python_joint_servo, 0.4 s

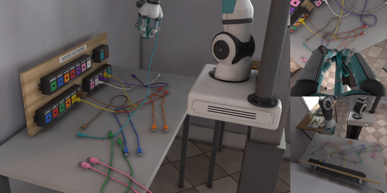R joints 34 3 115 7 55 139, 457 -234 342, 15 2 -99, -99 -6 -15, 7, tips 0 -16 145, 13 -1 146, 6 8 144, -6 8 143, -9 -3 146. Torso joints 731. Base. Camera -9 1155 707, 29 -86 -41, -94 -33 3
arm.servo_j([0.591, 0.051, 2.015, 0.126, 0.966, 2.425])
arm.gripper.move(0.007)
arm.move_thumb(0.000, -0.016, 0.145)
arm.move_index(0.013, -0.001, 0.146)
arm.move_middle(0.006, 0.008, 0.144)
arm.move_ring(-0.006, 0.008, 0.143)
arm.move_little(-0.009, -0.003, 0.146)
torso.move(0.731)
base.move(0.000, 0.000, 0.000)

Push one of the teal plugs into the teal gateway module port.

arm.servo_j([0.731, 0.308, 1.927, 0.402, 0.690, 2.065])
arm.gripper.move(0.010)
arm.move_thumb(0.000, 0.005, 0.131)
arm.move_index(-0.020, 0.006, 0.120)
arm.move_middle(-0.011, -0.015, 0.121)
arm.move_ring(0.010, -0.014, 0.123)
arm.move_little(0.023, 0.007, 0.118)
